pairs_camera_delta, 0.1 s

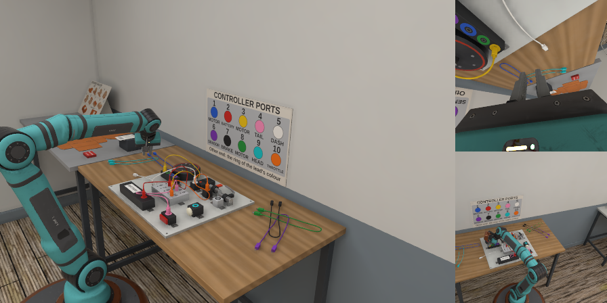R -385 3 1676, -21 60 77, -94 8 -32, 19. Base. Camera 725, 3 -94 -33

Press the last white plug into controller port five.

position x=-17 y=+43 z=+28 rotation rx=+9.4 ry=-23.6 rz=-3.0 | base forward=+0 left=+0 turn_left=+0.0
